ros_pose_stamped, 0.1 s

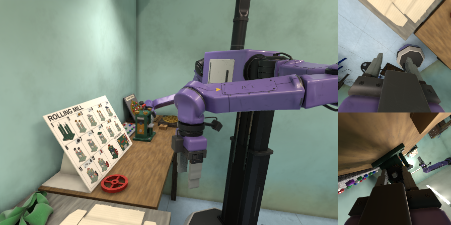R 383 -375 60, 29 89 -36, -82 43 39, 42. L 438 370 155, 0 1 -100, 0 -100 -1, 65. Base. Camera 648 792 452, -32 -91 -25, -95 32 4
right_pose: {position: {x: 0.3833, y: -0.3747, z: 0.0598}, orientation: {x: -0.328, y: 0.755, z: 0.422, w: 0.379}}
right_gripper: {position: 0.0421}
left_pose: {position: {x: 0.4377, y: 0.3698, z: 0.1551}, orientation: {x: -1.000, y: 0.001, z: 0.002, w: 0.003}}
left_gripper: {position: 0.0650}
base: {forward: 0.0000, left: 0.0000, turn_left: 0.000}

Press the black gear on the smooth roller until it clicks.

right_pose: {position: {x: 0.3819, y: -0.3770, z: 0.0597}, orientation: {x: -0.328, y: 0.755, z: 0.422, w: 0.379}}
right_gripper: {position: 0.0321}
left_pose: {position: {x: 0.4377, y: 0.3696, z: 0.1552}, orientation: {x: -1.000, y: 0.001, z: 0.002, w: 0.003}}
